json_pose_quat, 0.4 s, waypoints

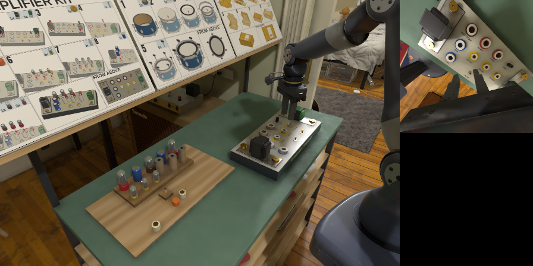R 501 -126 185, -1 -2 -100, 95 -30 -1, 33. Base. Camera -27 611 647, 71 -46 -54, -56 -83 -2
{"arm": {"position": [0.501, -0.126, 0.185], "rotation": [0.005, 0.807, 0.590, -0.011], "gripper": 0.033}, "base": [0.000, 0.000, 0.000]}

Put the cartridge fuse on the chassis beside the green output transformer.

{"arm": {"position": [0.500, 0.026, 0.158], "rotation": [0.004, 0.774, 0.633, -0.012]}}
